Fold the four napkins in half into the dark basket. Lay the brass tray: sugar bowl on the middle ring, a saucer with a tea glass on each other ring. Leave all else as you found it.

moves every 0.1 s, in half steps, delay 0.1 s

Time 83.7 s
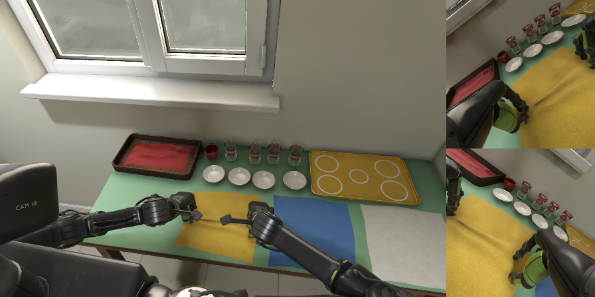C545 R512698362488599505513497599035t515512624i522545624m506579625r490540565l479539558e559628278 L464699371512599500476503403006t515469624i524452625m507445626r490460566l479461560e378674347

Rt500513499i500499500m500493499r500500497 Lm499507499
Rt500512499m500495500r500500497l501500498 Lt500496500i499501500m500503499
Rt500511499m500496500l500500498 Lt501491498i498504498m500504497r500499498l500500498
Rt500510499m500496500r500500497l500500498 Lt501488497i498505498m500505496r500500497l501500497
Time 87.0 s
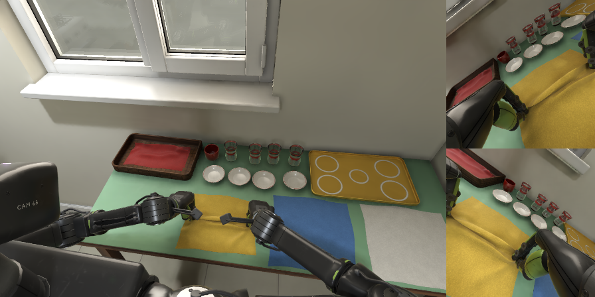C545 R512696362488599504513497599000t513541621i525545624m506556622r490543556l478542551e560627278 L464697371512599499476502403000t513462623i522459622m505451625r490457556l478458551e378673348

R496480499 L498478499
R496482499 L498482499
R498486499 L498488499i500502499
hold
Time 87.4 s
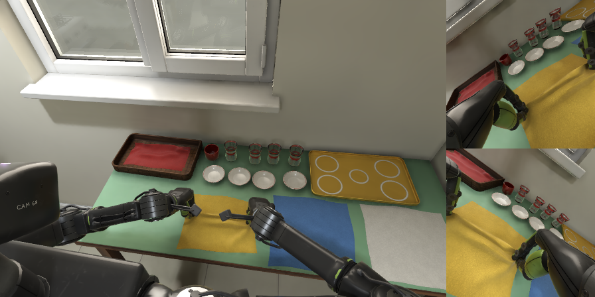C545 R512692362488599504513497599000t513541621i525545624m506556622r490543556l478542551e560626277 L464692371512599499476502403000t514463623i522457623m507451626r490457556l478458550e379671349

R498498499
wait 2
R498496499 L498496499
R498484499 L498484499
R497472500 L497472500
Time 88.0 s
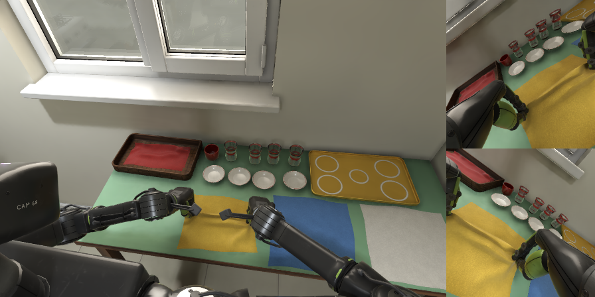C545 R512692362488599504513497599000t513541621i525545624m506556622r490543556l478542551e560626277 L464692371512599499476502403000t514463624i523457623m507451626r490457556l478458550e379671350

R497464500 L497464500
R499460502 L497460500
R497456503 L496458502e511482518
R497454503 L497456503e507470528
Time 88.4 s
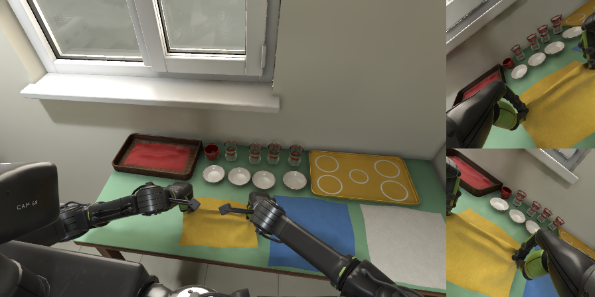C545 R512685362488599505513497599000t513541621i525545624m506556622r490543556l478542551e560624276 L464685371512599499476502403000t514463624i523457623m507451626r490457556l478458550e381669351

R496454505 L496454505e505460534
R496454505 L493454505e502456534
R492456506 L491456508e495456533
R488456511503500500500 L488456511503500500500e489452533
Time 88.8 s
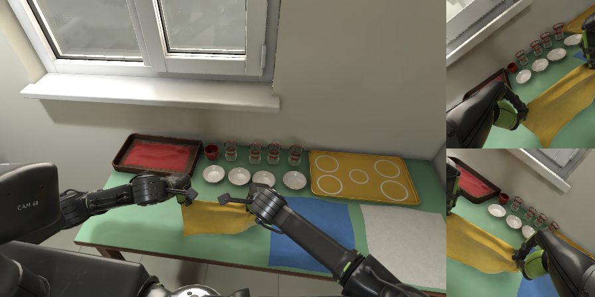C545 R512676363488599504513497599000t513541621i525545624m506556622r490543556l478542551e560622276 L463676372512599499476502403000t514463624i523457623m507451626r490457556l478458550e382661358

R479456518506500500500 L477456517504500498500e474444536
R466456526506500500500 L466458526505500497500e458440535
R454458531506500500500 L455460533507500498500e451454526
R447462536506500500500 L447464536506500500500
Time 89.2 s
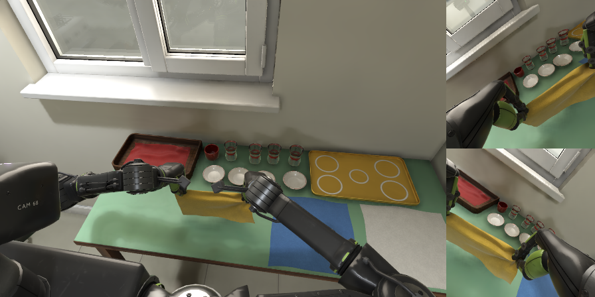C545 R508667367488599507513494599000t513541621i525545624m506556622r490543556l478542551e560622282 L459667377513599502476505403000t514463624i523457623m507451626r490457556l478458550e376650366

R443474535505500497500 L444472533504500498500
R443484532505500497500 L444482531504500498500
R442492529 L442492529
R442494526 L442496526
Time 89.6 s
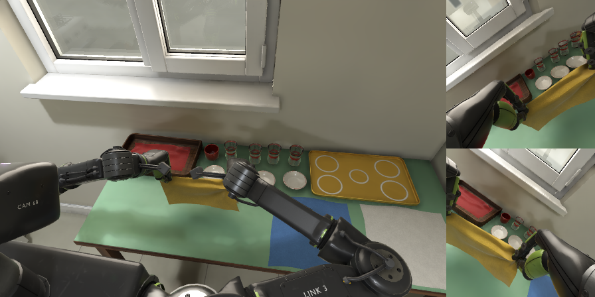C545 R496661375489599511513490599000t513541621i525545624m506556622r490543556l478542551e557625297 L447661384514599506476509403000t514463624i523457623m507451626r490457556l478458550e364646367

R438496525 L439498527
R437498527 L437498527e434492484
R437500527 L437498527e434488482
R437498527 L437498527e436490479
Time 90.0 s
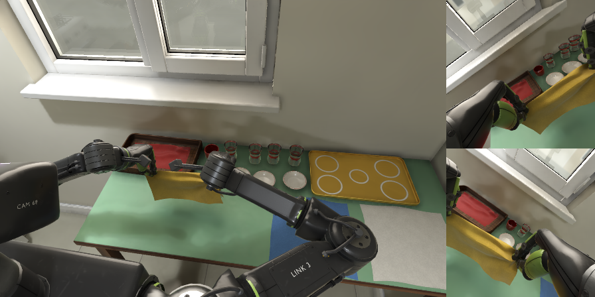C545 R483661382489599511513490599000t513541621i525545624m506556622r490543556l478542551e550629312 L435661391514599506476509403000t514463624i523457623m507451626r490457556l478458550e350645364

R437498527 L437498527
R438498525 L437498527e446502471
R441496525 L439498527
R441498525 L441500525
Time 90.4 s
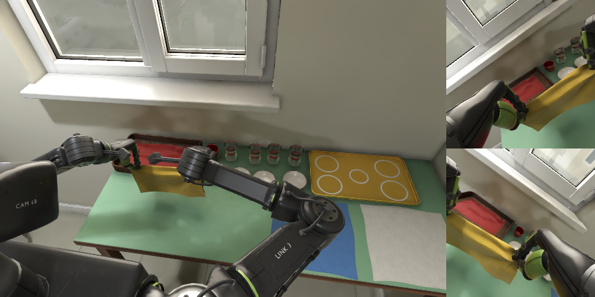C545 R469661388489599511513490599000t513541621i525545624m506556622r490543556l478542551e540630325 L421660397514599506476509403000t514463624i523457623m507451626r490457556l478458550e337644359

R442498524 L444498525
R445498523503500500500 L445498523503500500500
R446500522 L446500522
R446502522 L446502522
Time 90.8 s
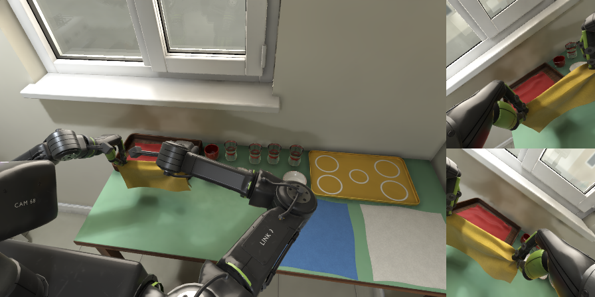C545 R457661394489599512513490599000t513541621i525545624m506556622r490543556l478542551e529631335 L408661403514599507476510403000t514463624i523457623m507451626r490457556l478458550e327642352

R447504520 L446504522
R452506519 L452506519
R463508515 L461508514t502491497
R474510512 L474510512
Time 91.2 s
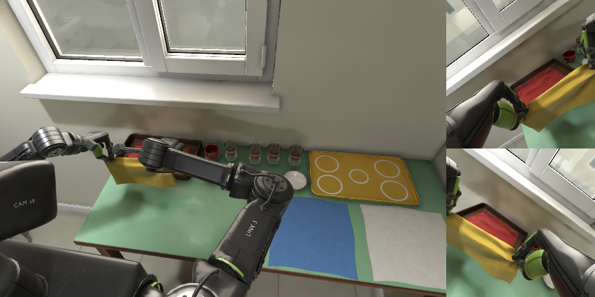C545 R445662399489599512513490599000t513541621i525545624m506556622r490543556l478542551e518631342 L396662408514599507476510403000t514463624i523457623m507451626r490457556l478458550e319640346

R487514512 L485512514
R497516516 L495516517
R504516520 L504516520
R508514521 L508514521
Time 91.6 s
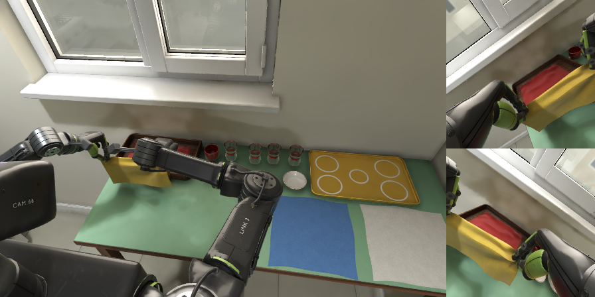C545 R441665403489599512513489599000t513541621i525545624m506556622r490543556l478542551e514632344 L392665412514599507476510403000t514463624i523457623m507451626r490457556l478458550e317640344

R508508512 L506508511
hold
hold
L501496498
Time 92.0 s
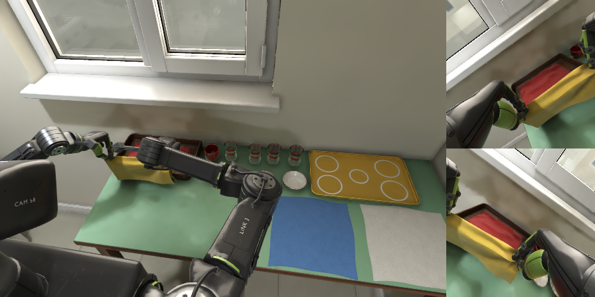C545 R442668406489599512513490599000t513541621i525545624m506556622r490543556l478542551e514633344 L393668415514599507476510403000t514463624i523457623m507451626r490457556l478458550e319641345

R501498498
hold
hold
L504496498
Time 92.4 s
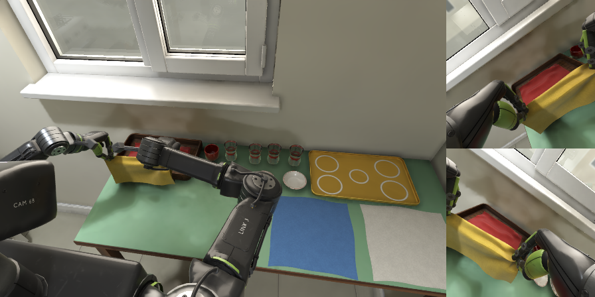C545 R442668406489599512513489599000t513541621i525545624m506556622r490543556l478542551e514633344 L393668415514599507476510403000t514463624i523457623m507451626r490457556l478458550e319641345

hold
hold
hold
hold
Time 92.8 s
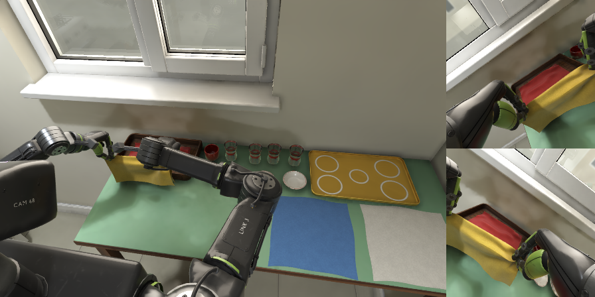C545 R442668406489599512513489599000t513541621i525545624m506556622r490543556l478542551e514633344 L394667415514599507476511403000t514463624i523457623m507451626r490457556l478458550e319641346

hold
hold
hold
hold
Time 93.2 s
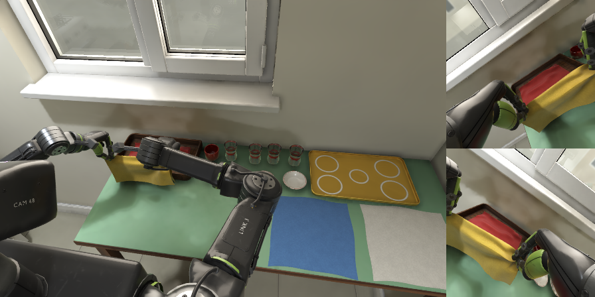C545 R442668406489599512513489599000t513541621i525545624m506556622r490543556l478542551e514633344 L394667415514599507476511403000t514463624i523457623m507451626r490457556l478458550e319641346

hold
hold
hold
hold
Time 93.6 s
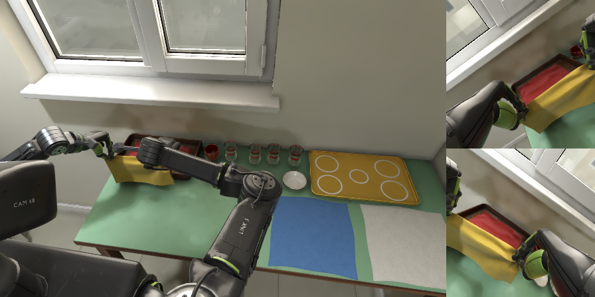C545 R442668406489599512513489599000t513541621i525545624m506556622r490543556l478542551e514633344 L394667415514599507476511403000t514463624i523457623m507451626r490457556l478458550e319641346

hold
hold
R503500505 L503500505
R505504515 L504502514
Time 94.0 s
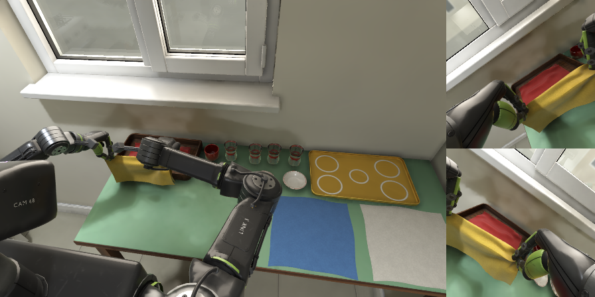C545 R442668406489599512513489599000t513541621i525545624m506556622r490543556l478542551e514633344 L394668415514599507476511403000t514463624i523457623m507451626r490457556l478458550e319641346

R506506521 L506504521
R506506521 L507506522
R507506522 L507506522
R506506524 L506508524
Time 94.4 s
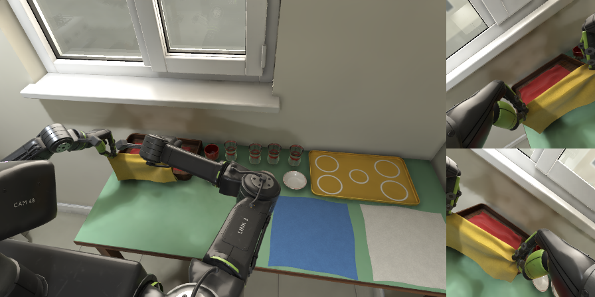C545 R443669410489599512513490599000t513541621i525545624m506556622r490543556l478542551e513633344 L395669420514599507476510403000t514463624i523457623m507451626r490457556l478458550e322643348

R507508525 L506510527
R507510528 L505510528
R507510528 L507510528
R507510528 L507510528
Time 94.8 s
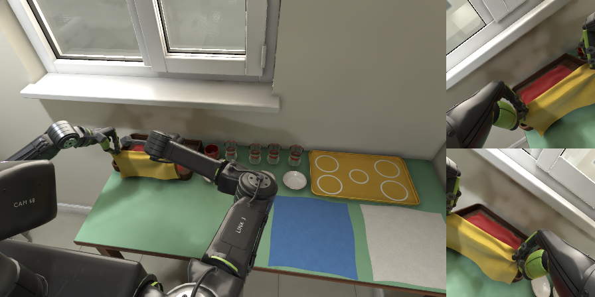C545 R444671417489599512513490599000t513541621i525545624m506556622r490543556l478542551e511633345 L395671426514599507476510403000t514463624i523457623m507451626r490457556l478458550e325644350

R507512528503500500500 L507510528
R507514528 L505512528503498500500e516504512
R507514528506500500500 L506516529506498500500e515502510
R507514528 L506516529506500500500e516506509
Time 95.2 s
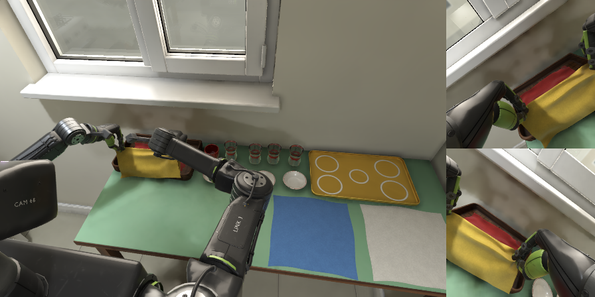C545 R445675423489599513513489599000t513541621i525545624m506556622r490543556l478542551e508634346 L397674433514599508477511403000t514463624i523457623m507451626r490457556l478458550e330645353

R507516528506500500500 L507514528504500498500
R507518528506500500500 L507516528504500498500
R507518528506502500500 L506518527506500500500
R506518527506500500500 L507518525506500500500
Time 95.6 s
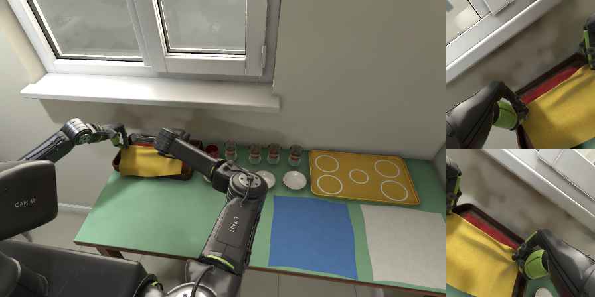C545 R447679430490598516513485598000t513541621i525545624m506556622r490543556l478542551e506635346 L398679440515598511477514404000t514463624i523457623m507451626r490457556l478458550e333646355

R507518525 L506518524
R507516525503500500500 L507518525503500500500
R506516524 L507516525
R507516522 L506516524
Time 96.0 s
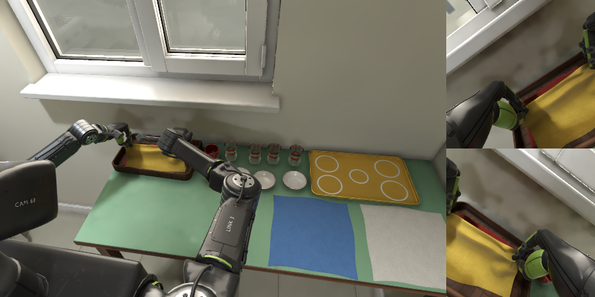C545 R448683437490598518513483598000t513541621i525545624m506556622r490543556l478542551e502637347 L399683446516598513477517404000t514463624i523457623m507451626r490457556l478458550e338648357

R507516522 L504516522
R504516520 L505516518
R505514518 L504516517
R505512515 L504514517
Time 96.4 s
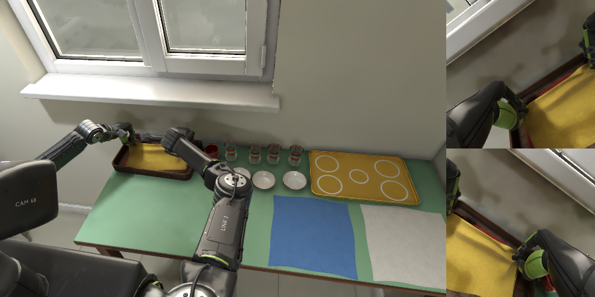C545 R449688442490598519513483598000t513541621i525545624m506556622r490543556l478542551e497638348 L400687451515598513477517404000t514463624i523457623m507451626r490457556l478458550e342649359

R507512514 L505512515
R505512512 L505510512
L503504505
hold
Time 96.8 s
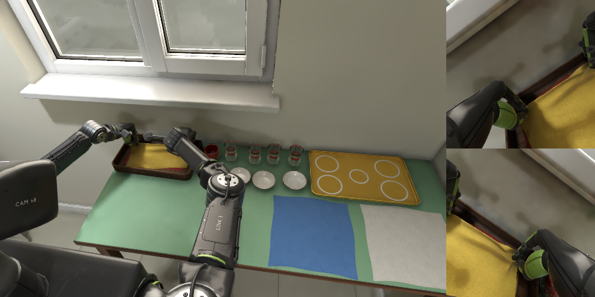C545 R450691446490598519513483598000t513541621i525545624m506556622r490543556l478542551e493638348 L401691455516598513477517404000t514463624i523457623m507451626r490457556l478458550e347649360

hold
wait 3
R503498497
hold
hold
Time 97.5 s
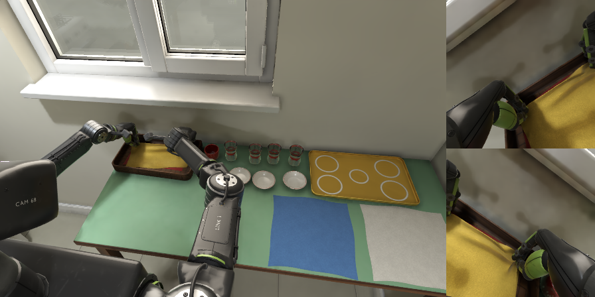C545 R450691446490598519513483598000t513541621i525545624m506556622r490543556l478542551e493638348 L401691456516598514477517404000t514463624i523457623m507451626r490457556l478458550e347649361

R503496497
Rt504510496i496493497m500497499 L501496498t502492498i500499500m499505497r500500501l500500501
Rt503502500i498502500m500502501r499500503l500499501 Lt502499499i501492502m499497498r500502503l500500503
R503494497t503492503i500513502m501507503r500496506l501498506 L501494498t501506500i502484503m499488499r500501505l501502507
R503492497t503488504i499518502m501509503r500498505l501498505 L500492497t501509501i501484502m499486500r500502505l501502505
Rt503487503i500518500l500499503 L500492497i501482500m500488500l500501503
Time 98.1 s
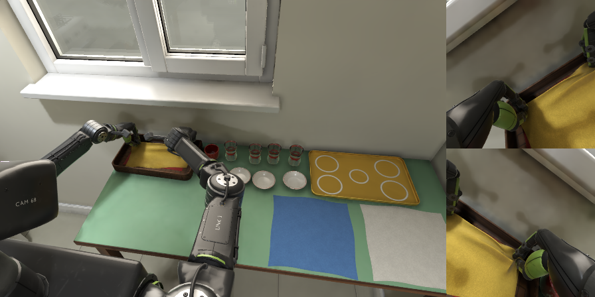C545 R450691446490598519513483598003t514538622i524551626m506560624r490541560l479540554e493638348 L401691456516598514477517404004t515465623i524448626m506443625r490458560l478460555e347649361

R500494497t500493501i499511499r500500502l500500502 L503492497i500489500m500494501r500500502l500500502
R500492497t500498500i500504500r500500502 L503492497i500494500m500498500r500500502
Rr500500502 Lr500500502
Rr500500502l500500502 Lr500500502l500500501
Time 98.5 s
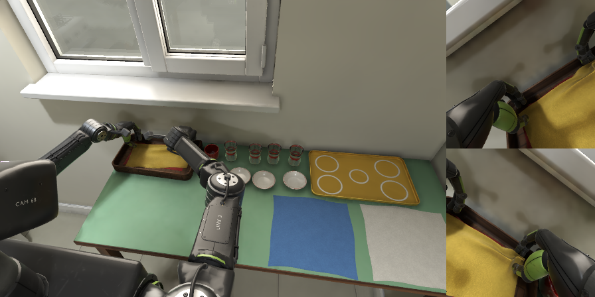C545 R450690446490598519513483598021t515528624i524565625m507565625r490541563l479539557e493638349 L401690456516598514477517404021t515471624i524435625m506435625r490459563l478460558e347649361

Rr500500502 Lr500500502
Ll501500501
Rr500500501
Rl501500501
Ll500501501
Lr500501501
L501496496
hold
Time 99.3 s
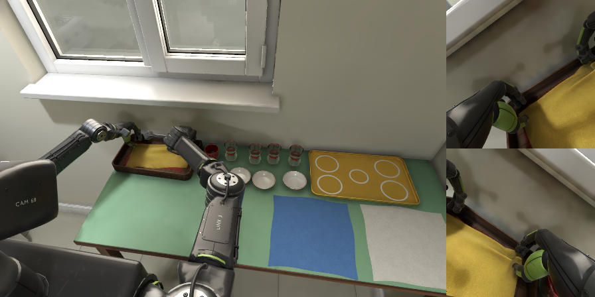C545 R450690446490598519513483598021t515529624i524565626m507565625r490541566l479539560e493638349 L401690456516598514477517404022t515472624i524435625m506435625r490460566l479461560e347649361

hold
hold
R501486496 L501486496
R501476496 L501476496
R501468493 L500468494
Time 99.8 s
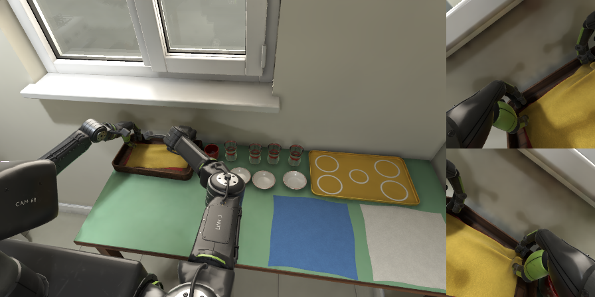C545 R450689446490598519513483598021t515529624i524565626m507565625r490541566l479539560e494637349 L401689455515598514477517404022t515472624i524435625m506435625r490460566l479461560e346649361

R501466490 L499466492
R501464487 L499462489
R499464486497500500500 L499462486497500500500
R500464482494500500500 L500464482494500500500
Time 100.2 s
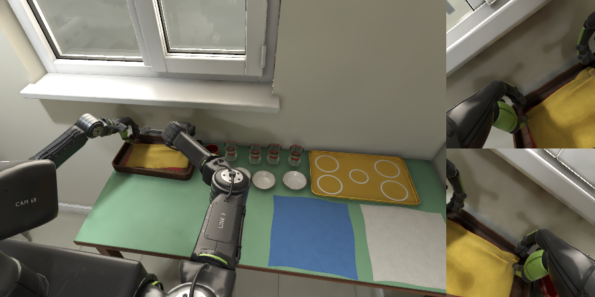C545 R450682445490598519513482598021t515529624i524565626m507565625r490541566l479539560e497634349 L401682454515598514477517404022t515472624i524435625m506435625r490460566l479461560e344647361

R501464477493500502500e509492502 L500464479493500502500
R501466472493500502500 L500464473493500502500
R499466467492500501500 L501464466493500502500
R500468463492500501500 L502468462493500502500e482480500
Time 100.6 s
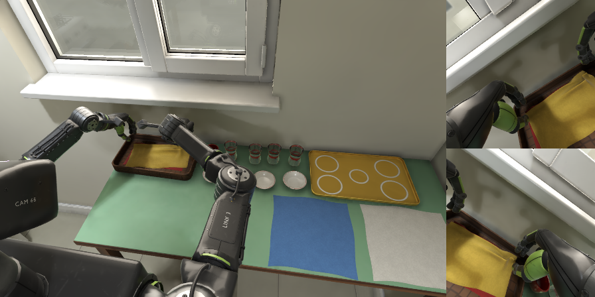C545 R449675440489598514513487598021t515529624i524565626m507565625r490541566l479539560e500632349 L400675450515598509477512404022t515472624i524435625m506435625r490460566l479461560e342644361

R499470459493500502500 L500470460493500502500e481484497
R500476457494500500500 L500474457493500502500
R501478456494500500500 L501476456493500502500
R501482456493500502500 L500482457493500502500
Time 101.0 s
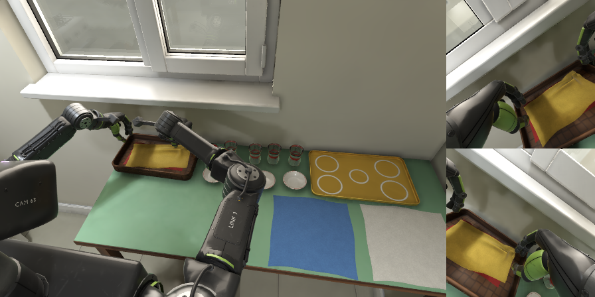C545 R449669432489599510513492599021t515529624i524565626m507565625r490541566l479539560e505629348 L400669441513599504477507403022t515472624i524435625m506435625r490460566l479461560e337641360

R499484459493500502500 L499484459494500500500
R499488465494500500500 L500488463
R499492470 L501490472497500500500
R502496483497500500500 L502494483
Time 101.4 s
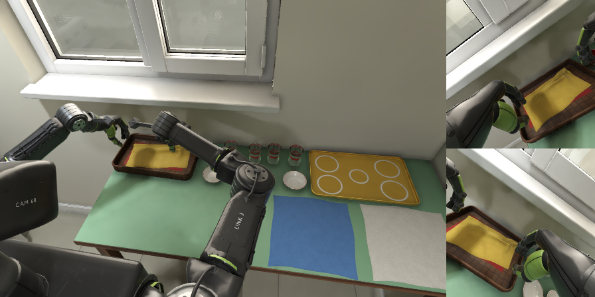C545 R449666423488599505513496599021t515529624i524565626m507565625r490541566l479539560e510628346 L400666432513599501477504403022t515472624i524435625m506435625r490460566l479461560e333640358

hold
R501498498
hold
B500499500
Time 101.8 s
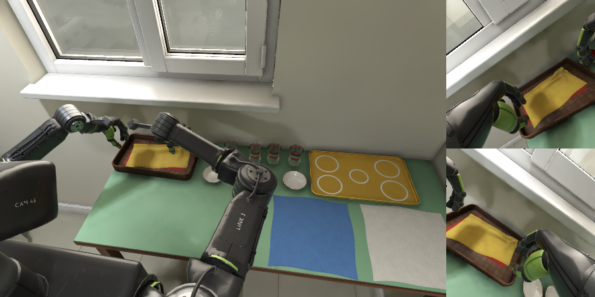C545 R449666421488599504513498599021t515529624i524565626m507565625r490541566l479539560e510628346 L400666431513599500477503403022t515472624i524435625m506435625r490460566l479461560e333640357

B500493500
B500480500
B500466501
B500454501
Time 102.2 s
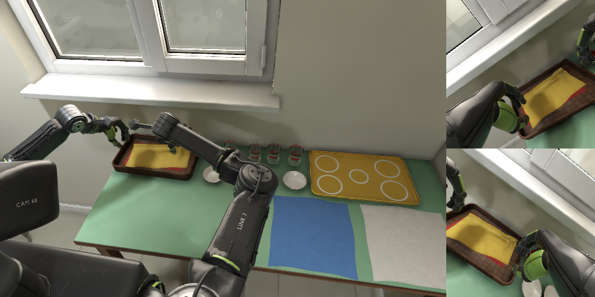C545 R451666421489599504513498599021t515529624i524565626m507565625r490541566l479539560e514628345 L402666430513599500477503403022t515472624i524435625m506435625r490460566l479461560e336640357

B500445500
B499440500
B499440501
B500443501
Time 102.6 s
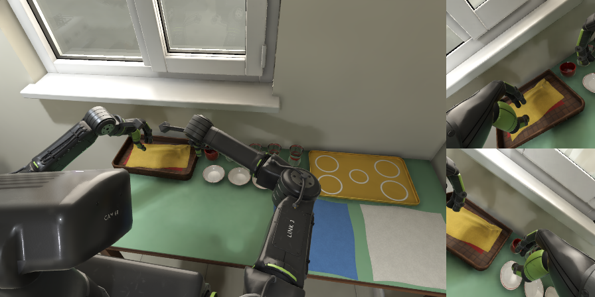C545 R475666416488599504513498599021t515529624i524565626m507565625r490541566l479539560e537628341 L426665425512599500477503403022t515472624i524435625m506435625r490460566l479461560e359640352

B500449501
B500458501
B500469500
B500482500
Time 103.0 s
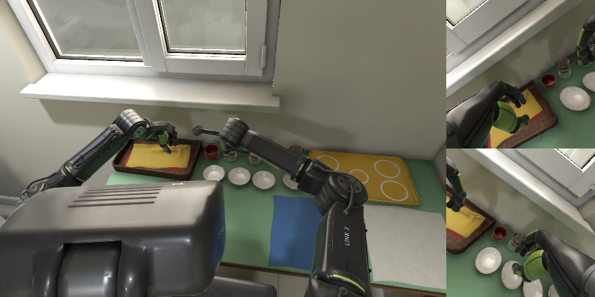C545 R497666412488599504513498599021t515529624i524565626m507565625r490541566l479539560e558628337 L448665421512599500477503403022t515472624i524435625m506435625r490460566l479461560e380640347

hold
hold
hold
hold
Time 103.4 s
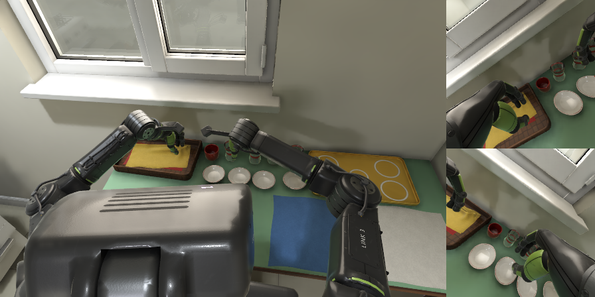C545 R501666411488599504513498599021t515529624i524565626m507565625r490541566l479539560e562628336 L452665420513599500477503403022t515472624i524435625m506435625r490460566l479461560e385640346

hold
hold
hold
hold
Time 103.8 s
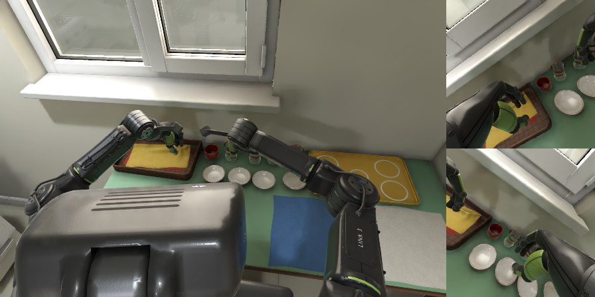C545 R501666411488599504513498599021t515529624i524565626m507565625r490541566l479539560e563628336 L452665420513599500477503403022t515472624i524435625m506435625r490460566l479461560e385640347

hold
hold
R518498489t500490500i500510500m500511500 L518498489t500511500i500489500m500489500
R535498478t500478500i500520500m500522500 L534498479t500521500i500479500m500480500
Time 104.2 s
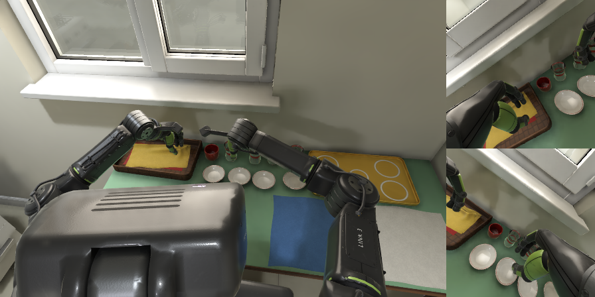C545 R500666411488599504513498599021t515529624i524565626m507565625r490541566l479539560e563628336 L451666420513599500477503403022t515472624i524435625m506435625r490460566l479461560e385640346

R549498471t500480500i500520500 L546496471i500481500m500481500
R552498468 L552498468
R556500464 L554500465
R560502462 L558502461
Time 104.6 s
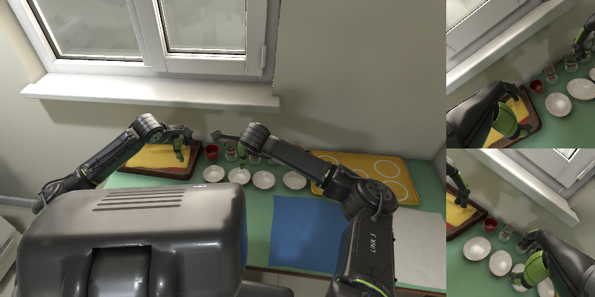C545 R509666406488599504513497599062t515508625i524586626m507586626r490541566l479539560e572629332 L460666415513599500477503403062t515491625i524415625m506415625r490460566l479461560e388642348

R565502459 L563502459
R568502456 L568502456
R571504453 L571504453
R572504451499500502500 L572506451
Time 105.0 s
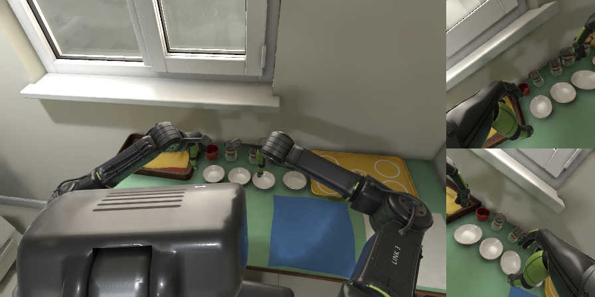C545 R523667397488599505513497599065t515507624i524587626m507587625r490541566l479539560e585629322 L473667406513599500477503403064t515493624i524414625m506414625r490460566l479461560e396645351

R573506450 L572508451e551508515
R572508449 L572510449500502500500
R570510447 L570510447
R570512447 L570512447
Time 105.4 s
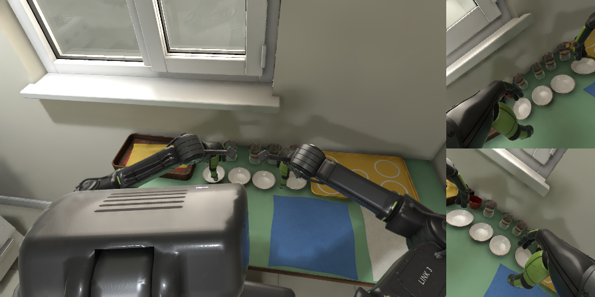C545 R539668387488599504513497599065t515507624i524587626m507587625r490541566l479539560e598629308 L489669396513599500477503403064t515493624i524414625m506414625r490460566l479461560e407647354

R569512449 L570514447
R566512449 L567516447
R563514449 L563516449
R560514449 L560516449e558508498
